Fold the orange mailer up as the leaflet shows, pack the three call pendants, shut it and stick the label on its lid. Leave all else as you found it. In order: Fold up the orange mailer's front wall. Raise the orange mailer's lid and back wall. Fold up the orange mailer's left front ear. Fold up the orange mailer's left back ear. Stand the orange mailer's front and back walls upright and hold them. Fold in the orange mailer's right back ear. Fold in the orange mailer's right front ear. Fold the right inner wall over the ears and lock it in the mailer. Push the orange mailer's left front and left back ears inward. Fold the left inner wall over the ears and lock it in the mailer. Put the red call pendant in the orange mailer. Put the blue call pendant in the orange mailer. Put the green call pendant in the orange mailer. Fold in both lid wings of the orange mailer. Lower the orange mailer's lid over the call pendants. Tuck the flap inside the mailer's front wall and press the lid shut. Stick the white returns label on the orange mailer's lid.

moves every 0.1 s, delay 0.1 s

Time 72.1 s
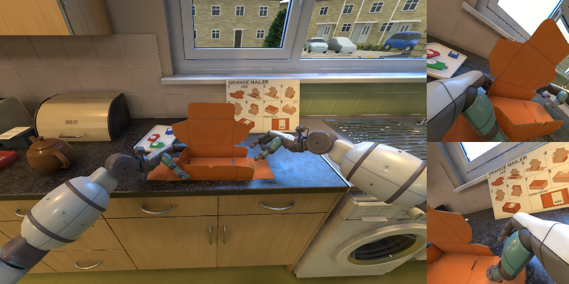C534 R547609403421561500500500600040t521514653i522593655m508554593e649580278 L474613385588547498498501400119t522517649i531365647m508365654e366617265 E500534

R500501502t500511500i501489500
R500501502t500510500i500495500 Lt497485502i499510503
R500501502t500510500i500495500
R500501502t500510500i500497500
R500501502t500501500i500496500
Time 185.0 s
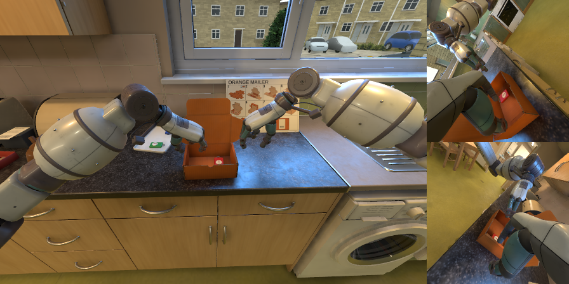C534 R538587383498598518400500493031t521522653i522594655m508554593e637559300 L472590377498591540400500495032t522478654i521406655m509446593e367586295 E500534

L428497497500502500500
L433498504500502500500
L440498514500502500500e476487475
L451500525500502500500
L462499537501502501500
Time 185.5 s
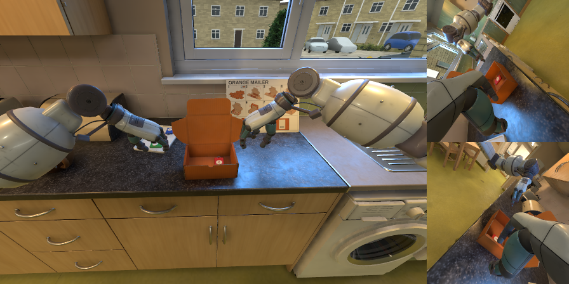C534 R538586383499598518400500493031t521522653i522594655m508554593e637559300 L440588381500591542400501499032t522478654i521406655m509446593e352581280 E500534

L476501549502503501500
L489500560502503500500
L498501567502503500500
L503501571503503501500
L504503573503503501500e544488548
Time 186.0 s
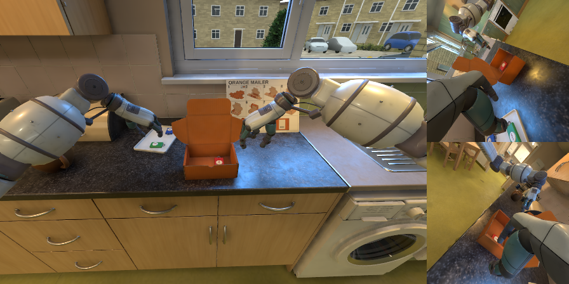C534 R538587383499598518400500493031t521522653i522594655m508554593e637559300 L434589410503590544400501505032t522478654i521406655m509446593e366580297 E500534

L504504573503503501500
L503506570503503501500
L504507567504503501500
L504508560504503501500
L504507545
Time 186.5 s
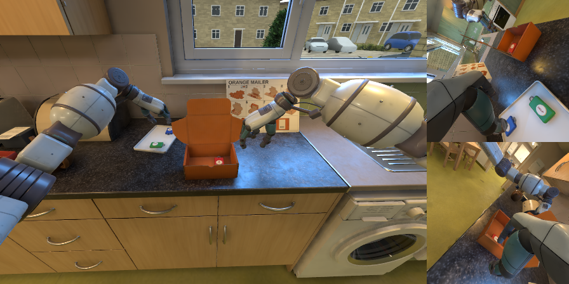C534 R538587383499598518400500493031t521522653i522594655m508554593e637559300 L435592444507588547401501511032t522478654i521406655m509446593e392570319 E500534

L503505531502501501500
L501504524
L501503524502501501500
L502504525
L503504522502501501500
